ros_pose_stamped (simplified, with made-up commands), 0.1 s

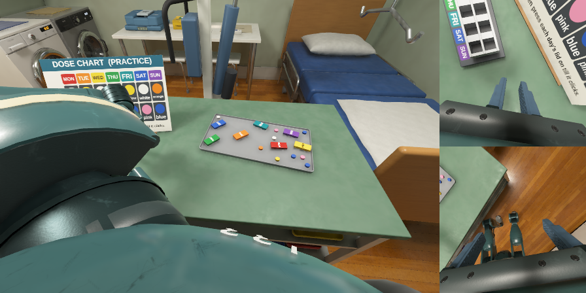R 375 -180 346, 0 0 -100, 0 -100 0, 110. L 168 575 62, -6 37 -93, 98 17 1, 25. Base. Head 45 47. Camera 86 56 498, 48 48 -73, 71 -71 0
right_pose: {position: {x: 0.3751, y: -0.1802, z: 0.3455}, orientation: {x: -1.000, y: 0.000, z: 0.000, w: 0.000}}
right_gripper: {position: 0.1100}
left_pose: {position: {x: 0.1676, y: 0.5750, z: 0.0623}, orientation: {x: -0.630, y: -0.752, z: -0.127, w: 0.145}}
left_gripper: {position: 0.0249}
base: {forward: 0.0000, left: 0.0000, turn_left: 0.000}
head: {pan: 0.783, tilt: 0.818}

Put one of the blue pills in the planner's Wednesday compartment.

right_pose: {position: {x: 0.3750, y: -0.1800, z: 0.3453}, orientation: {x: -1.000, y: 0.000, z: 0.000, w: 0.000}}
left_pose: {position: {x: 0.2048, y: 0.5349, z: 0.0617}, orientation: {x: -0.638, y: -0.748, z: -0.123, w: 0.138}}
base: {forward: -0.0002, left: 0.0002, turn_left: 0.000}
